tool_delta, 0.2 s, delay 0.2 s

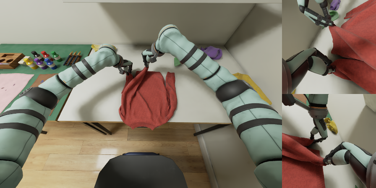R 32 360 417, 0 100 0, -65 0 76, 0, tips 11 39 104, 18 36 103, 3 40 106. L -76 429 425, 0 100 0, -60 0 -80, 0, tips 13 -30 105, 18 -43 106, 3 -40 105. Base. Head 0 41. Camera 1222, 0 85 53, 100 0 0

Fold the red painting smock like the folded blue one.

R500500500t508541472i496477484m502484490 L483513491500500500500t506457472i496531481m501513491 B500500500 E500500
